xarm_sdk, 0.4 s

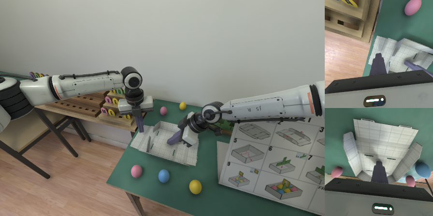R 486 41 19, 8 51 -86, -99 13 -1, 0. L 504 183 55, 0 -2 -100, 35 -94 2, 0. Base. Camera 150 15 502, 75 14 -64, 19 -98 0
right.set_servo_cartesian([486.0, 41.4, 18.9, -179.3, 31.0, -97.2])
right.set_gripper_position(0)
left.set_servo_cartesian([504.2, 183.1, 55.0, 178.8, 0.4, 20.3])
left.set_gripper_position(0)
base.move(0.0, 0.0, 0.0)

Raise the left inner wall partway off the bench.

right.set_servo_cartesian([485.1, 39.3, 0.0, -179.8, 29.8, -97.3])
left.set_servo_cartesian([510.5, 225.0, 34.9, 182.3, -0.1, -4.9])
base.move(-0.1, 0.0, 0.0)
